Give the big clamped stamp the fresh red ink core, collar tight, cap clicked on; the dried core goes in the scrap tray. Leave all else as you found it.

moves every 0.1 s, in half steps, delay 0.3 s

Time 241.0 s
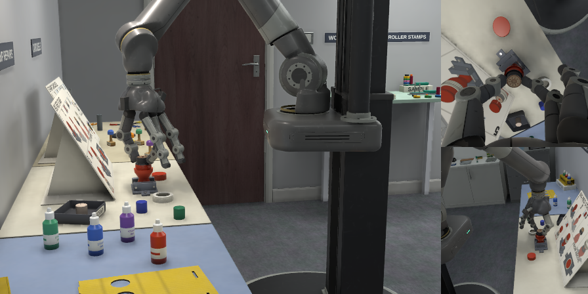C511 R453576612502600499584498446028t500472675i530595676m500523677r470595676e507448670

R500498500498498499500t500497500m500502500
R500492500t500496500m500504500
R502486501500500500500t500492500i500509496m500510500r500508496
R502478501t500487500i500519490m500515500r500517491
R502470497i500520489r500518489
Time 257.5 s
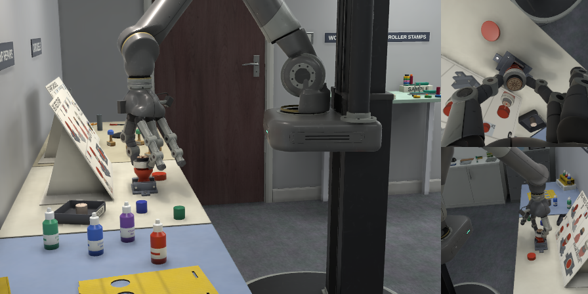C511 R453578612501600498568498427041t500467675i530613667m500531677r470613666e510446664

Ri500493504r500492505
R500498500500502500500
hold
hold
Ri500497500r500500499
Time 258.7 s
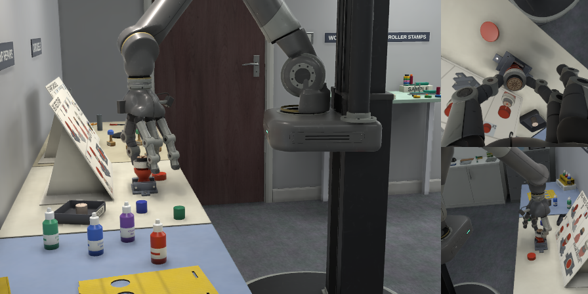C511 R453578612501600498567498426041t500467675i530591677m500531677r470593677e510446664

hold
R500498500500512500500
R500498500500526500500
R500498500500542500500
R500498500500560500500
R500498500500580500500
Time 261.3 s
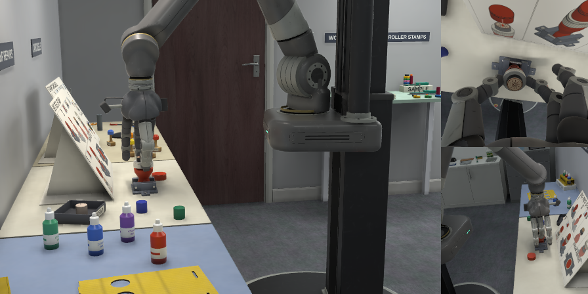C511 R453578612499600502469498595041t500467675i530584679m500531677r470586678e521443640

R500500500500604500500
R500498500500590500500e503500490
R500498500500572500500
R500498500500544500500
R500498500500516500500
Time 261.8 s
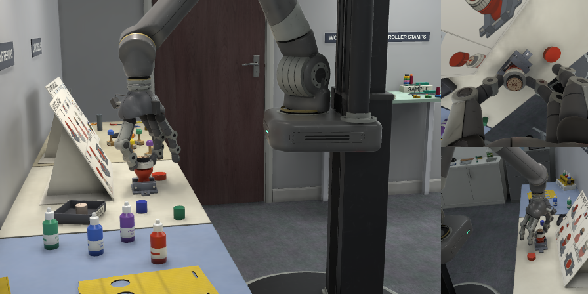C511 R453578612501600501565498576041t500467675i530584679m500531677r470586678e523444634

hold
hold
Rt500521494i500496500m500467488r500496501
Rt500505499i500499500m500492498r500499500
R500498500500498500500t500499500i500501500m500501500r500501500
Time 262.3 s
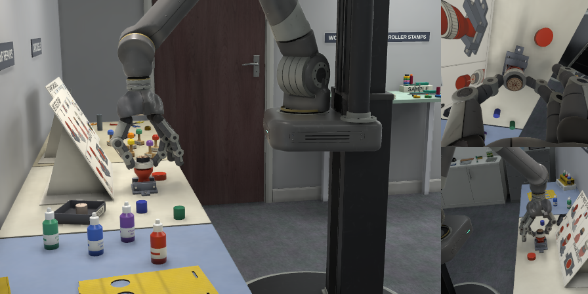C511 R453578612502600501592498540041t500467675i530584679m500531677r470586678e523444633

Rt500498500m500502500
R502500501500498500500t500497500m500502500
R502500501500496500500t500495500i500505499m500504500r500505498
R500500500500486500500t500491500i500522491m500508500r500520491
R500500500500470500500i500529486m500506500r500526488
R500498500500438500500t500495500i500523488m500504500r500522489
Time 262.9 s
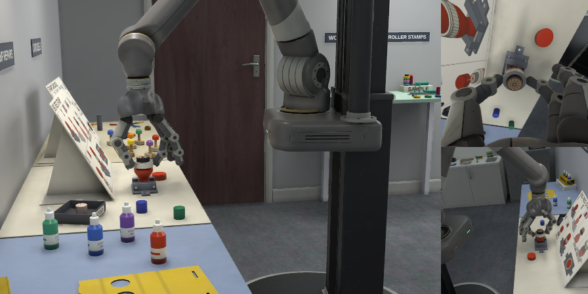C511 R453578612502600501591498541047t500464676i530584679m500534678r470586678e523444633

R502494501500412500500i500519488r500519488
R500488500500402500500i500513491r500514490
R500484500500398500500i500509493r500510492
R500480500500398500500i500505496
R502476501500398500500r500501499
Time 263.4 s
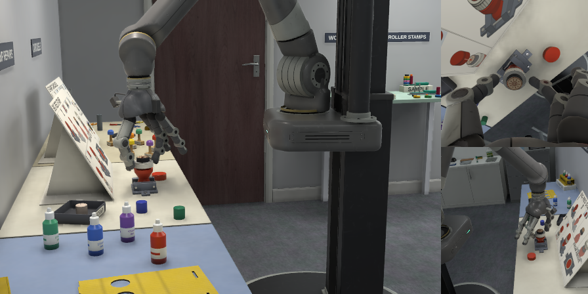C511 R453577612501600502556498583061t500456676i530617663m500541678r470617663e522443636

R502474501498398499500r500504496
R500474500498400499500
R500478500500402500500r500504496
R500480500500404500500r500504496
R500484500500404500500r500503497
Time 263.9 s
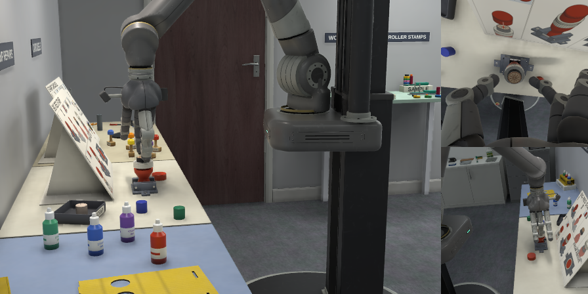C511 R453571612499600502462498592062t500456676i530625657m500541678r470622660e524441643

R499488502500404500500
R499492502500404500500
R500496500500404500500
R500500500501404498500r500503497
R499500502501404498500
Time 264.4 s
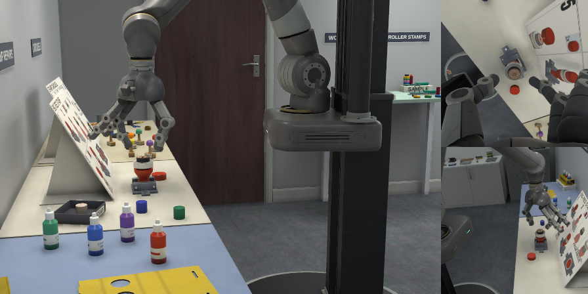C511 R453567612498600500403498524062t500456676i530624657m500541678r470621660e526439648

R499502502500402500500
R502506501500400500500r500503497
R502512501500400500500
R500518500500400500500
R500522500500398500500r500503497
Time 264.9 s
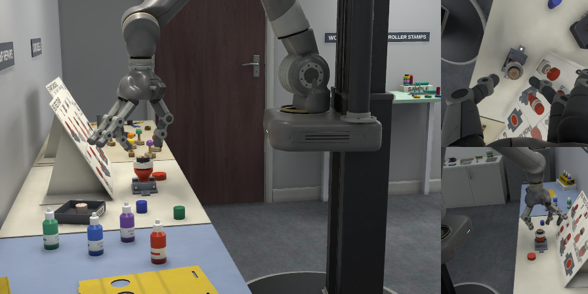C511 R453567612498600499424498435062t500456676i530624657m500541678r470620661e524439651

R498526499500398500500
R499530502500400500500r500503497
R499532502500400500500r500503497
R500528500500410500500r500503497
R500518500500428500500
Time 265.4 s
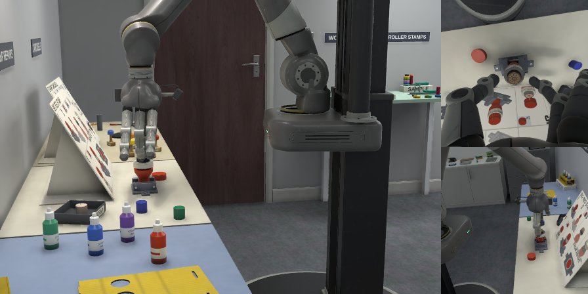C511 R453573612500600498512498401062t500456676i530624657m500541678r470618663e519441655

R500508500500454500500r500505496
Rr500506495
R500500500500498500500
R500500500r500505496
Rm500499500r500506494
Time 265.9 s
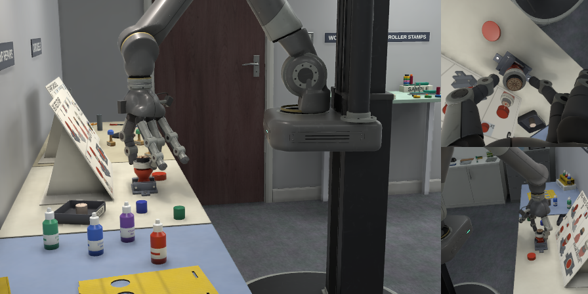C511 R453578612501600499570498429062t500456676i530624657m500541678r470617664e512445659

Rt500509500m500491500
R500500500500502500500t500512500m500488500
Rt500512500m500488500
Rt500501500m500498500
R500500500500502500500t500508498i500498501m500485496r500503497
Rt500520493i500495504m500467487r500501500
R500500500500502500500t500531488i500492506m500454478r500497503
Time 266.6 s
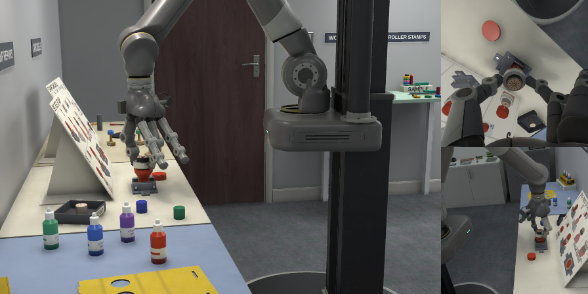C511 R453578612501600499570498428045t500465676i530624657m500533678r470619662e512445658

Ri500492506r500494504
R499498502500502500500t500532488i500492506m500454478r500492506
Ri500492505r500492506
R500498500500502500500i500492505m500453478r500492505
Ri500492505r500495503
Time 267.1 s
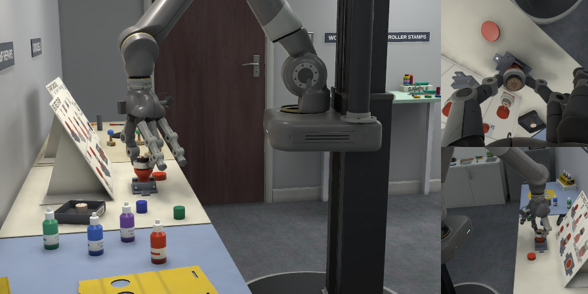C511 R453578612501600499569498427041t500466675i530616664m500531677r470614665e512445658

R500498500500502500500i500492505
Ri500492505r500496502
R500498500500502500500i500492504r500495503
Ri500492504r500495503
Ri500494503r500496502
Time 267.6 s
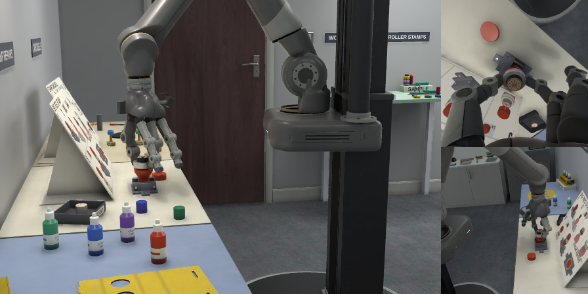C511 R453578612502600499567498426041t500466675i530604671m500531677r470606671e512445658

hold
hold
Ri500495501r500492503
Ri500494502r500496501
Ri500493502r500494502
Ri500493502r500494502
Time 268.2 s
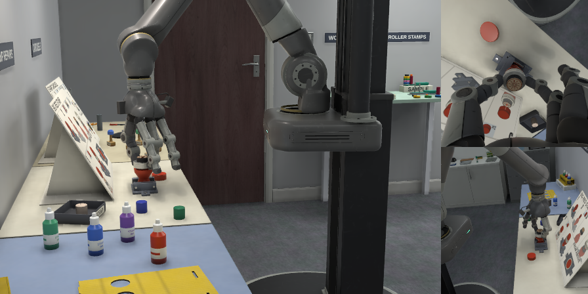C511 R453578612502600499567498426041t500466675i530595676m500531677r470599675e512445658

Ri500494501r500493502
Ri500494501r500493502
Ri500494500r500494501
Ri500494500r500494501
hold
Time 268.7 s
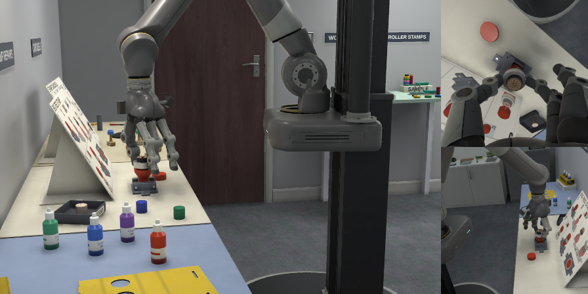C511 R453578612502600499567498426041t500466675i530585679m500531677r470590678e512445658

hold
R500498500500512500500
R500498500500526500500
R500498500500544500500
R500498500500560500500
R500498500502578501500
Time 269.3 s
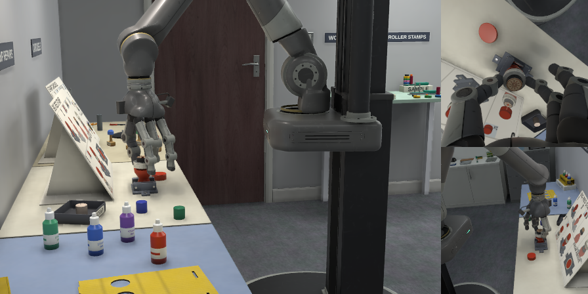C511 R453578612502600499564498423041t500466675i530577679m500531677r470582679e512445658

R500498500502596501500
R500498500500602500500
R500498500500602500500
R500498500500602500500
R502498501500602500500
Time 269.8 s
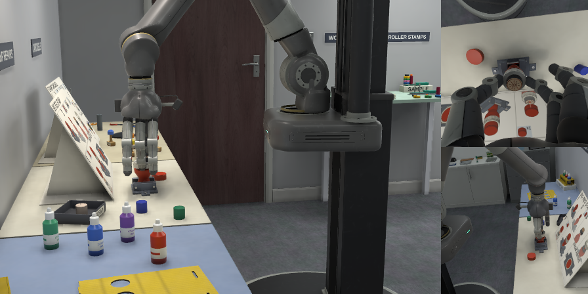C511 R453578612500600498495498400041t500466675i530577679m500531677r470582679e515444654

R502498501500602500500
R500500500502602501500
R500498500500602500500
R500498500500602500500
R500500500500604500500
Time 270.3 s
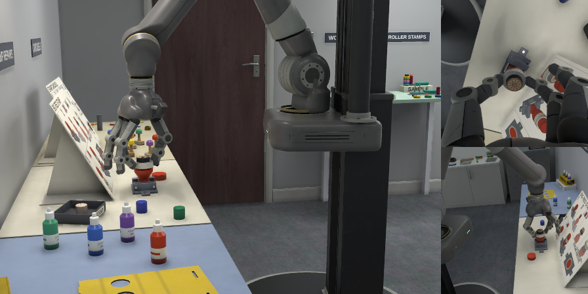C511 R453578612499600499414498450041t500466675i530577679m500531677r470582679e518443648

R500498500500600500500
R500498500500582500500
R500498500500562500500
R500498500500554500500
R500498500500554500500
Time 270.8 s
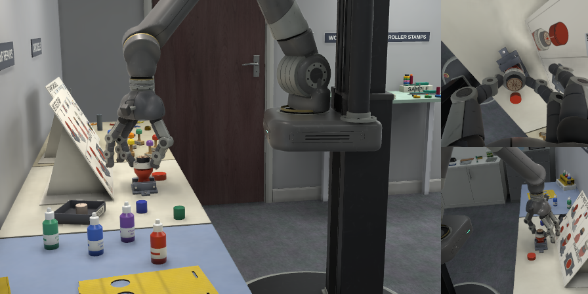C511 R453579612498600500406498535041t500466675i530577679m500531677r470582679e521442643

R500498500500554500500
R500498500500554500500
R500498500500554500500
R500498500500552500500
R500498500500552500500
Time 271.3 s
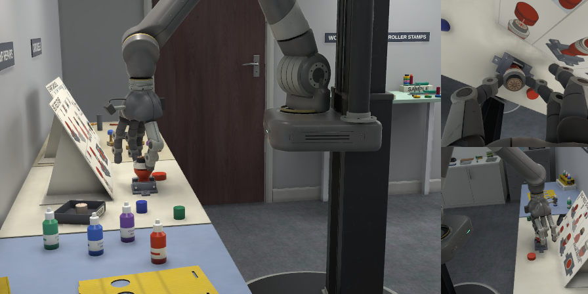C511 R453579612499600501444498583041t500466675i530577679m500531677r470582679e522443639

R500498500500554500500
R500498500500554500500
R500498500500554500500
R500498500500554500500
R500498500500554500500
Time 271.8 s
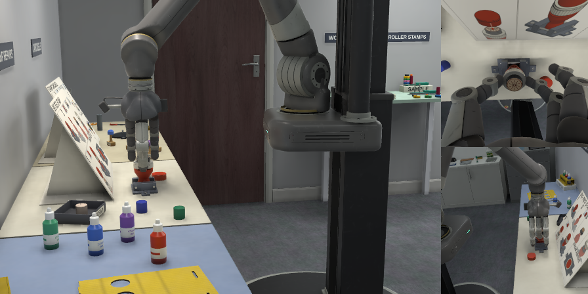C511 R453579612500600502493498600041t500466675i530577679m500531677r470582679e523443636

R500498500500554500500
R500498500500554500500
R500498500500554500500
R500498500499552502500
R500498500499554502500
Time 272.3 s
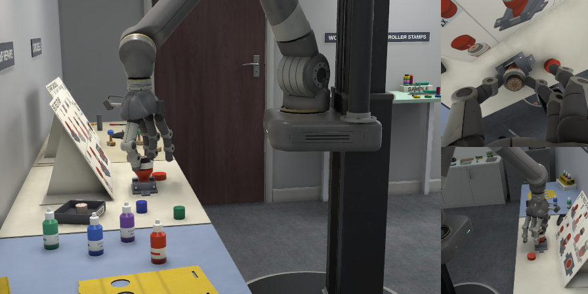C511 R453579612501600502544498590041t500466675i530577679m500531677r470582679e523444632

R500498500500554500500
R500498500500554500500
R500498500500552500500
R500500500500534500500
hold
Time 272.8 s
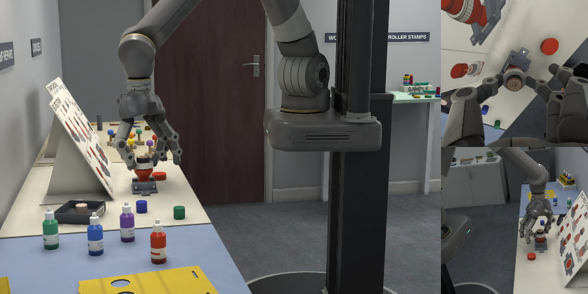C511 R453579612501600501582498557041t500466675i530577679m500531677r470582679e525445629

R500500500500500500500
hold
hold
hold
hold
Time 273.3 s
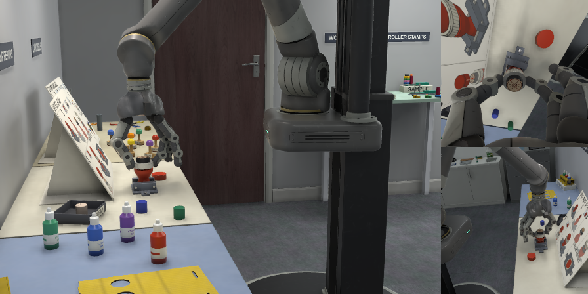C511 R453579612502600501590498543041t500466675i530577679m500531677r470582679e525445628

R500500500500506500500
R500500500500516500500
R500500500500526500500
R500500500499530502500
R502500497497532501500
R501500494498530499500
R500500496500526500500
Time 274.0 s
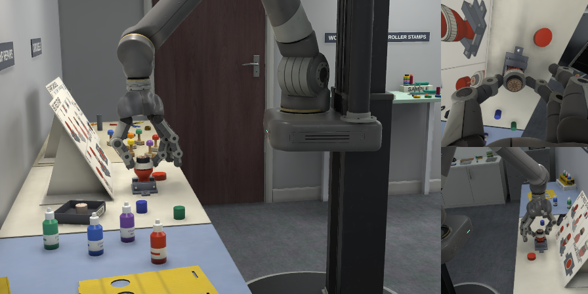C511 R453579613502600501594498535041t500466675i530577679m500531677r470582679e525445627

R499500497500518500500e508502486
hold
hold
Rt500524492i500495500m500463485r500496500
Rt500508498i500498500m500487497r500499500e505502491
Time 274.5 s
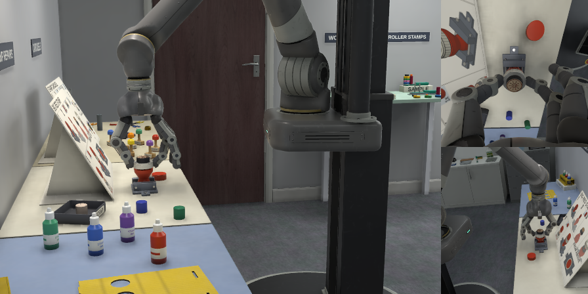C511 R453579613502600500599498515041t500467675i530577679m500531677r470582679e526446625

R501500498500502500500t500499500i500501500m500501500r500501500
Rt500498500m500502500e507502488
R500498500t500497500m500502500
R500498500500500500500t500496500m500503500
R499494502t500494500i500521494m500506500r500516494
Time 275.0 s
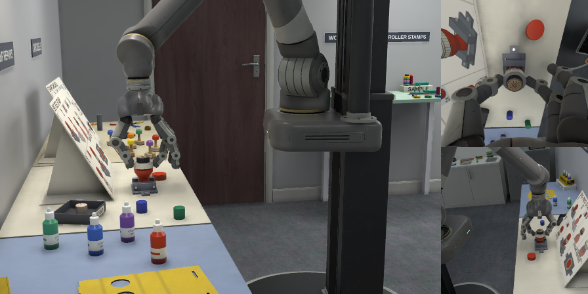C511 R453579612502600500599498515043t500466675i530575679m500532678r470580679e527446624

R499486502t500495501i500528491r500529488
R500476500i500530489r500527488
R502470504i500527485m500501500r500524486
R508478526i500516490
R513492552i500512491r500510492
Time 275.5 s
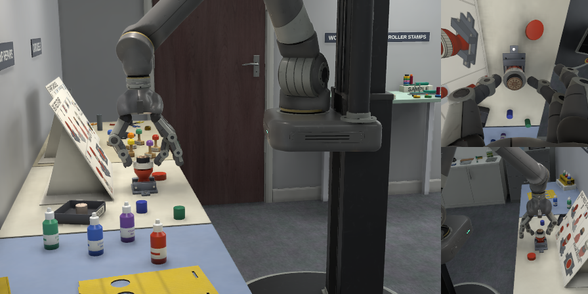C511 R453577612502600500599498514055t500460675i530593675m500538678r470596675e528446623

R519510574i500508494r500507495
R523524583500498500500r500505496
R521534578500488500500r500503497
R519538567500476500500
R513540545503470499500
